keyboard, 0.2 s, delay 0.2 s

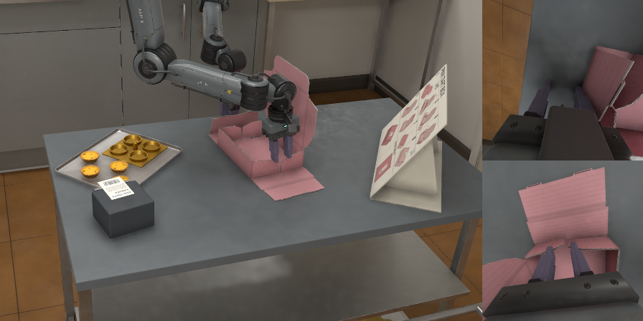R 174 945 1634, 11 99 5, -88 12 -47, 32. L 22 991 1904, 0 100 1, 47 1 -88, 48. Base. Camera 1006, 3 51 86, 100 -6 0

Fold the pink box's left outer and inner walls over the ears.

R> z2 L> d3 r11 s6 k3 l2
